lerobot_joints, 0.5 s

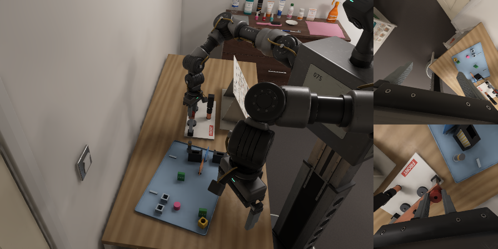R joints 34 86 -71 102 -54 -11 166, 291 -587 952, 0 0 -100, 90 44 0, 29. L joints 127 9 -127 71 -74 44 146, 608 177 1339, 0 0 -100, 0 -100 0, 110. Torso joints 934. Base. Camera 929 482 1952, -37 -65 -66, -89 46 5
{"right_j1.pos": 33.7, "right_j2.pos": 85.6, "right_j3.pos": -71.1, "right_j4.pos": 102.0, "right_j5.pos": -54.1, "right_j6.pos": -10.8, "right_j7.pos": 166.1, "right_grip.pos": 26, "left_j1.pos": 126.6, "left_j2.pos": 9.1, "left_j3.pos": -127.4, "left_j4.pos": 71.4, "left_j5.pos": -73.7, "left_j6.pos": 43.6, "left_j7.pos": 146.4, "left_grip.pos": 100, "t1.pos": 933.9, "forward.pos": 0.0, "left.pos": 0.0, "turn_left.pos": 0.0}

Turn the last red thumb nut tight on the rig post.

{"right_j1.pos": 33.8, "right_j2.pos": 85.6, "right_j3.pos": -71.1, "right_j4.pos": 102.3, "right_j5.pos": -54.3, "right_j6.pos": -11.0, "right_j7.pos": 154.5, "right_grip.pos": 35, "left_j1.pos": 126.6, "left_j2.pos": 9.1, "left_j3.pos": -127.4, "left_j4.pos": 71.4, "left_j5.pos": -73.7, "left_j6.pos": 43.6, "left_j7.pos": 146.4, "left_grip.pos": 100, "t1.pos": 933.9, "forward.pos": 0.0, "left.pos": -0.1, "turn_left.pos": 0.0}
